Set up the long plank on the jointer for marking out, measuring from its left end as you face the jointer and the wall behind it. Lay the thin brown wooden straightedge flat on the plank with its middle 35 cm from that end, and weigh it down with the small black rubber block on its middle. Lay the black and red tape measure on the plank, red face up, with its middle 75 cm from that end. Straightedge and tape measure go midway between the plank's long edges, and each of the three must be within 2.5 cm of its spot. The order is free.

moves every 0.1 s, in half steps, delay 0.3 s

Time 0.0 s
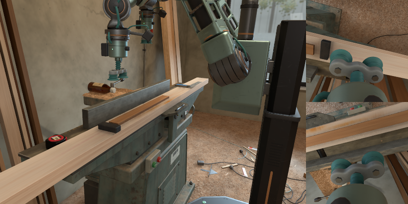C515 R492507516500600499455500411040e562449543 L475530415500600500455500411040e522445466

hold
R500500500 L498506508
L495516520
L491532538
L484546557
L481556571
L481562577
L480564579
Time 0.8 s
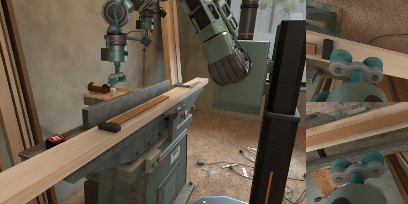C515 R491507516500600500455500411040e562449542 L473534421500600500455500411040e521447468

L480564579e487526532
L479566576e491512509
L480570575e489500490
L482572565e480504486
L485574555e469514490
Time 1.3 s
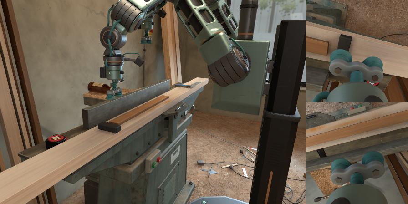C515 R491507516500600499455500411040e562449542 L468551441501600500455500411040e517454478

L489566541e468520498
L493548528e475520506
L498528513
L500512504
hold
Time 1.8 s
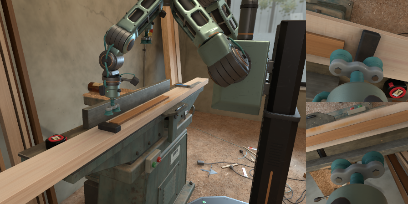C515 R491507516500600499455500411040e562449542 L464569456501600500455500411040e511457476

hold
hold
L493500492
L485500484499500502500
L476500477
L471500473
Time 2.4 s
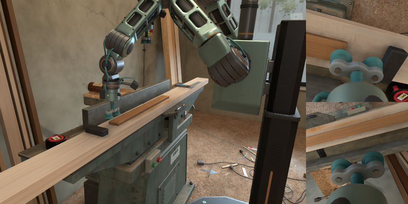C515 R491507516500600499455500411040e562449543 L464572457501600500455500411040e508459477

L473500474
L480500482
L491498491
L497498496
hold
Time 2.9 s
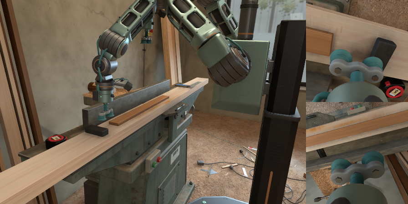C515 R491507516500600499455499411040e562449543 L458572451500600500455500411040e504461473

L500500500
L498502499500500500460
L494510495
L489520490
L490526489
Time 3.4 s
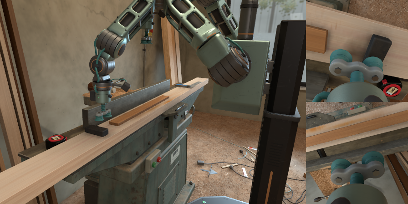C515 R491507516500600499455499411040e562449543 L456572450500600500455500411040e503461472

L493528492
L495524496
L498520499
hold
L502506501
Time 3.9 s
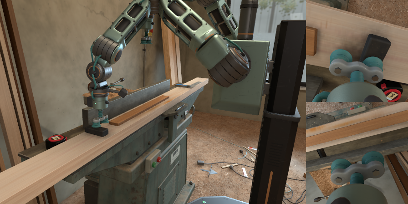C515 R491507516500600499455500411040e562449543 L454578448500600500455500411000e499465470

L502492501
L502476501
L500462500
L503462499
L502474501
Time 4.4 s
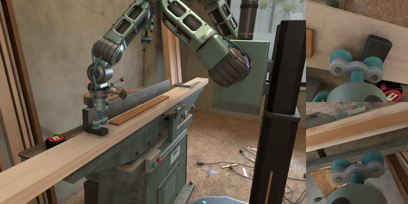C515 R491507516500600499455500411040e562449543 L454578448499600498455497411000e498466472

hold
L498500499506498496500
L498500499509498495500
L500500500509500495500
hold
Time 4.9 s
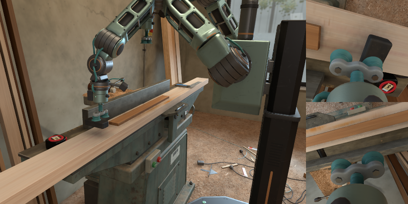C515 R491507516500600499455499411040e562449543 L454572448499600497455497411000e502461471

R503500504 L503500504
R507500517 L508498515
R516500532 L517498535506500496500
R529498556 L530498561
R537498571 L541500580
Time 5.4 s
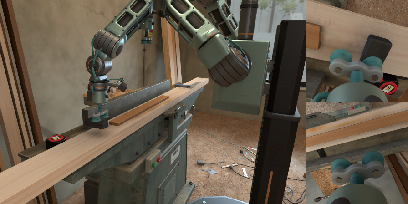C515 R492507516500600499455500411040e562449543 L454572448500600499456499410000e502461470

R541498582 L549500592e546480533
R541500582 L549498597508500497500e542470505
R540498579 L549500597e532462480
R541498577 L549500597e524466474
R540498579 L548500599e519476483
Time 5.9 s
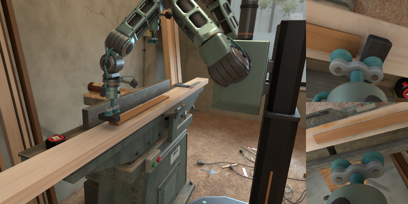C515 R500507533500600499455499411040e568445557 L464572466500600499456499410000e510459479

R541500582 L550500599e516484490
R538500583 L550498599e509488491
R539500581 L550500599e500494491
R539500576 L548500599e494500495
R538498574 L548500599e487506498
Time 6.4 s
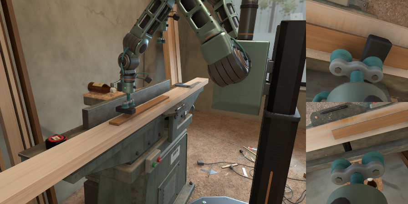C515 R510507554500600499455499411040e580443573 L477572492500600500456500410000e519453478

R530500561 L549498597e491510509
R522500546 L547502591e486516511
R511500523 L538510574e482522514
L524518552e475524510
R499498497 L512522526e470522503
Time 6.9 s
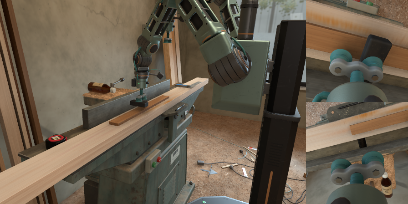C515 R520507572500600499455499411040e591442583 L490572517500600500456500410000e520454481

L505520509e469518494
R500500500 L502512501e478512491
Le484508492
Le486506493
L500506500e486506493
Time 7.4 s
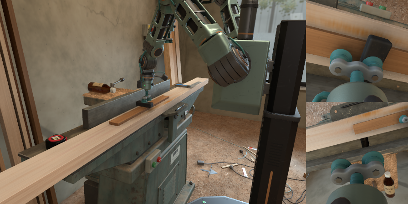C515 R520507574500600499455499411040e593442584 L494576527500600500456500410000e517459485

Le486506493
Le486506493
L500506500500500500530e487506494
hold
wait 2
L501500498
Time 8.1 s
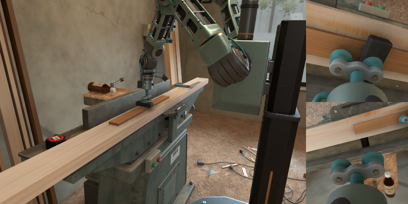C515 R521507574500600499455499411040e593443584 L495576527499600497456497410000e516459485

L501488503
L506478510
L515480529
L522488546
L523494549e502510519
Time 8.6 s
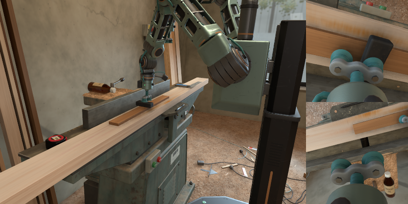C515 R520507574500600499455499411040e593443584 L495575527500600500456500410040e515459484

L518500536e489512508
L509502518e490510502
L502500505
hold
hold
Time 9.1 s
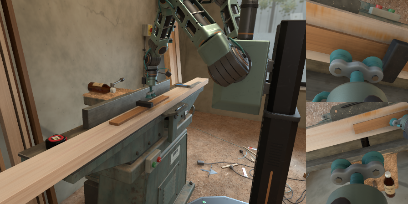C515 R520507574500600499455499411040e593442584 L500573537500600499456499410040e516460487

L503514499500500500460
L504528497
L504536497
L501534498e479522507
L501530498e474522503
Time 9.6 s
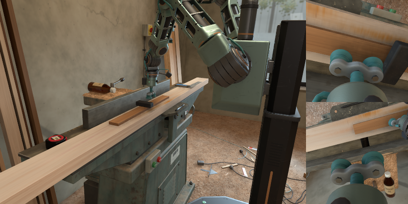C515 R520507574500600499455499411040e593443584 L500575537500600500456500410040e516461487

L501522498e478518500
hold
hold
L500496500
L500484500
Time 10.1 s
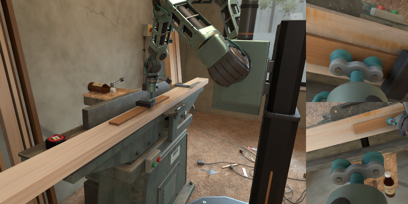C515 R521507574500600499455499411040e593442584 L500581537500600500456500410000e511466489

L500470500
L501466498
L501476498
hold
hold
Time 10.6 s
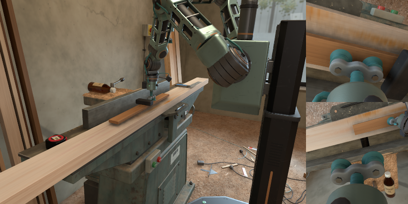C515 R520507574500600499455499411040e593443584 L500577537500600500456500410000e511465487

hold
L494498486
L486498469
L476498448
L467498431
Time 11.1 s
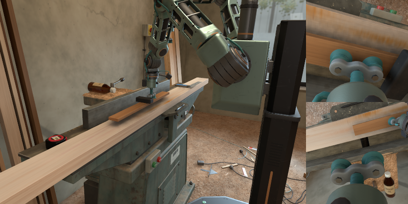C515 R520507574500600499455499411040e593442584 L500576537500600500456500410000e512463486

L459498414
L454498402
L449498398
L450498396
L450498396
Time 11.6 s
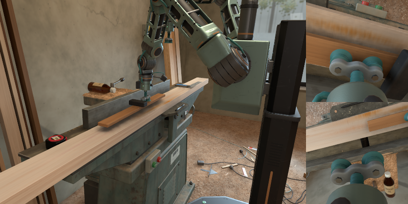C515 R520507574500600499455499411040e593443584 L492575520500600501455501411000e508460476

L450500396
L450500396
L450498396
L448498395
L450498396
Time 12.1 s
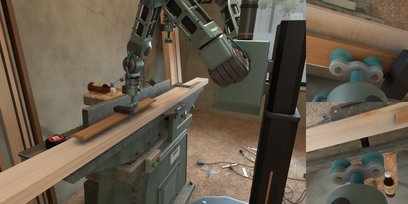C515 R520507574500600499455499411040e593443584 L479576493500600501455501411000e502456458

L450498396
L450498396
L448498395
L449498398
L448498395e492514443
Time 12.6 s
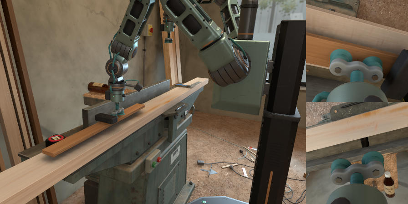C515 R520507574500600499455499411040e593443584 L465576465500600501455501411000e499456440

L450498396e493516446
L451500394
L451500394
L449498398
L448498400
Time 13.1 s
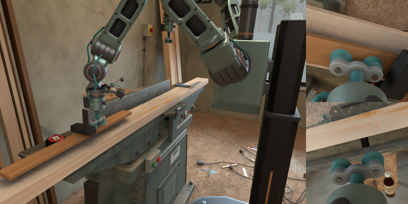C515 R520507574500600499455499411040e593442584 L452576438500600501455501411000e497459424

L452500401
L457504410
L467514431
L479526456
L490528480
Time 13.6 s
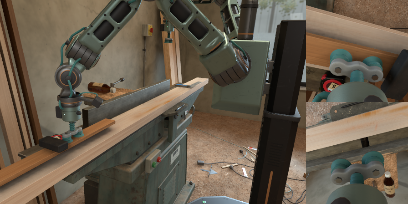C515 R520507574500600499455499411040e593442584 L439576412500600501455501411000e494465414

L496522494497500501500
L500512500
hold
hold
L500512500501500498530
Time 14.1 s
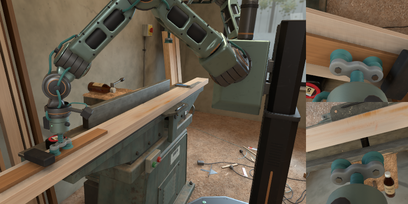C515 R521507574500600499455499411040e593442584 L435581403499600500456499410000e490471411

hold
hold
hold
L500500500
L501482503
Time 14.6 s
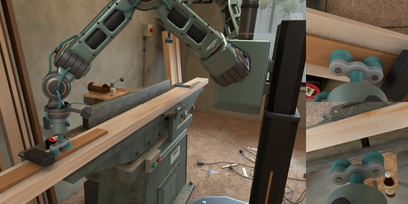C515 R521507574500600499455499411040e593442584 L435581403500600500456499410040e490472411

L499466506
L482454523
L465452545
L446468570
L438490583
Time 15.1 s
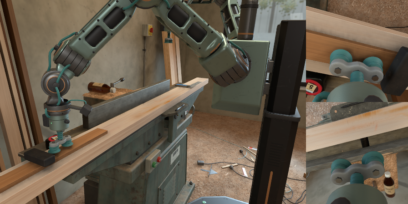C515 R520507574500600499455499411040e593442584 L434578404500600500456500410040e491470411

L438506583
L444516575
L463526549
L485534522
L496524505
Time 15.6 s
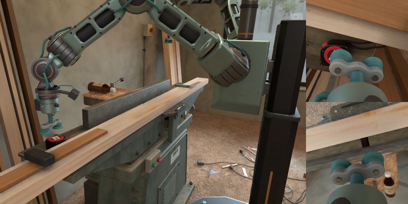C515 R520507574500600499455499411040e593442584 L420573423501600500456500410040e486472423

hold
hold
hold
hold
hold
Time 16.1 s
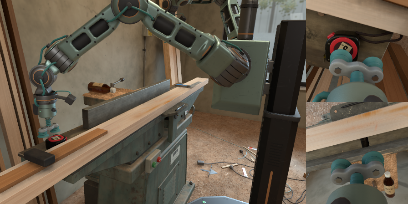C515 R520507574500600499455499411040e593442584 L416579428500600500456500410040e482479427

L501512498500500500460
L500524500
L500530500
L500528500
L500524500
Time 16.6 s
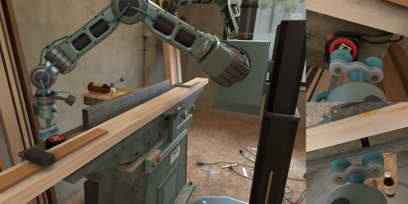C515 R520507574500600499455499411040e593442584 L417580428500600500456500410040e481479427

L500518500
hold
L500508500
L502494501
L502472501
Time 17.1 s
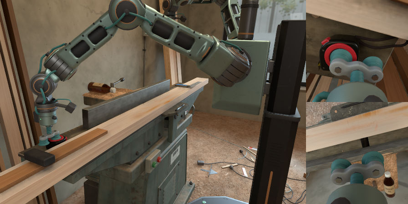C515 R521507574500600499455499411040e593442584 L416585428500600501456501410000e479483426

L500440500
L500420500
L502426501
L500448500
L498472499
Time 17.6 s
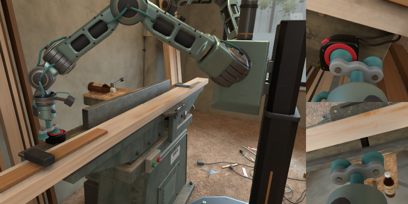C515 R520507574500600499455500411040e593443584 L416577428501600502455503411000e481479426

L498490499
hold
L500500500494500504500
L500498500493500505500
hold
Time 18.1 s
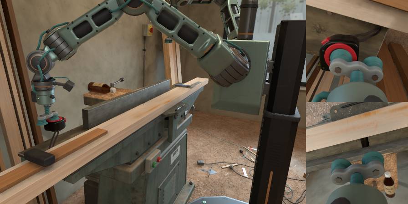C515 R520507574500600499455499411040e593442584 L417568428501600502456503410000e485473426

L500498500494500504500
hold
hold
L500498500494500504500
hold
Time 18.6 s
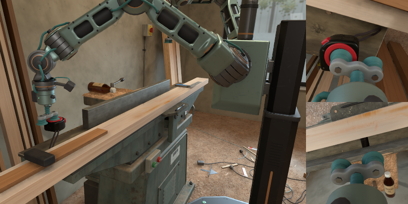C515 R520507574500600499455499411040e593442584 L417568428500600501455501410000e485473426

hold
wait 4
L514498507495504502500
L533500514495508502500
L558498523495514502500e526464497
L576498532495518502500e535456497
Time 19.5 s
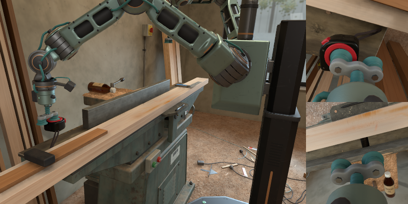C515 R520507574500600499455499411040e593442584 L417568428500600501455500410000e485472427

L587498542495522502500e540450510
L589498550495522502500e540452524
L583498562495524502500e536456531
L574498571495524502500e530464539
L568498579495524502500e525470545
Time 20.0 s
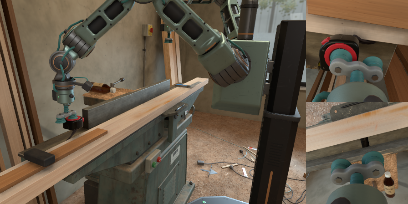C515 R520507574500600499455499411040e593442584 L432568434500600500444500417000e492464426

L562498583496522503500e523476549
L559498586496524503500e521478552
L559498586496522503500e521482554
L556504582496518503500e519486553
L551512573496514503500e512494553
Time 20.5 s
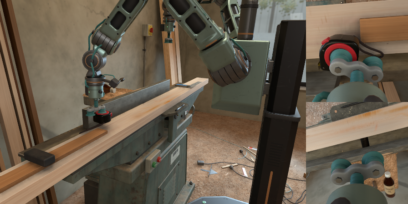C515 R520507574500600499455499411040e593442584 L451568453500600499428500431000e500455434

L536524550498508504500e500504542
L519532529e491510533
L508530511e487512523
L501522503e492510516
L500512500e497504512
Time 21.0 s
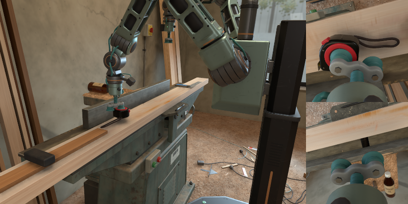C515 R520507574500600499455499411040e593443584 L465571472501600499418500442000e502454445

Le500502513
Le503500512
Le503500512
Le502500514
Le502500514
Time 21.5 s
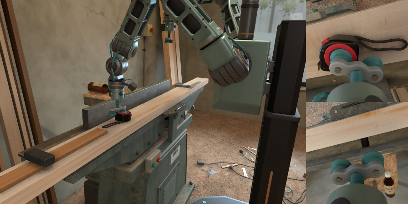C515 R521507574500600499455499411040e593442584 L466575474501600500418501442000e499456447

L500508500499500502530e503500512
Le503500512
hold
L500506500497500505500
hold
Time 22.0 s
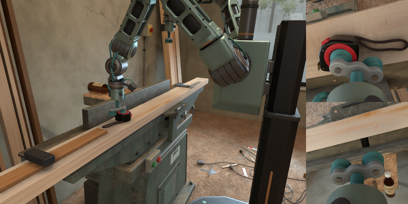C515 R521507574500600499455499411040e593443584 L466575474502600501418502442000e499456447

hold
L500498500
L500488500
L500472500
L504448497
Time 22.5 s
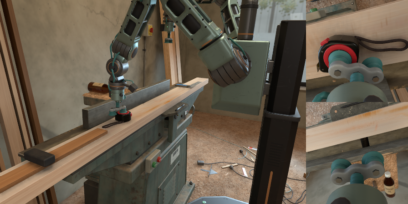C515 R520507574500600499455499411040e593443584 L466576474500600501418500442040e500456448

L512430494
L523420489
L532416484
L535420483
L535432483
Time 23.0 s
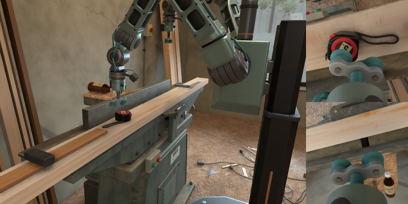C515 R520507574500600499455499411040e593443584 L468564473499600500418500442040e506450445

L527448486
L518466491
L508482497
L503494499
hold
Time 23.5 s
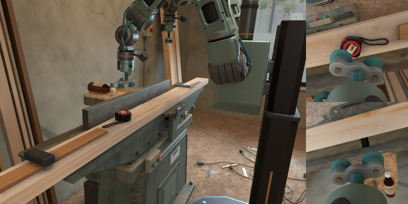C515 R521507574500600499455499411040e593443584 L476546469499600500418499442040e524440437

hold
L500500500
hold
hold
hold
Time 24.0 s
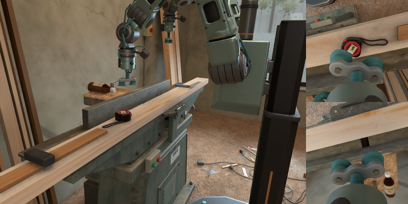C515 R520507574500600499455499411040e593443584 L476545469499600500418500442040e526439436

hold
hold
hold
hold
hold
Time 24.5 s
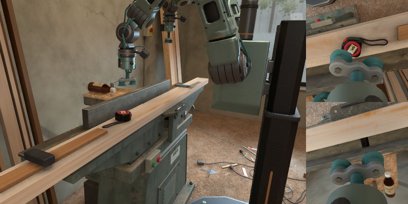C515 R520507574500600499455499411040e593443584 L476545469499600500418500442040e526439436

done
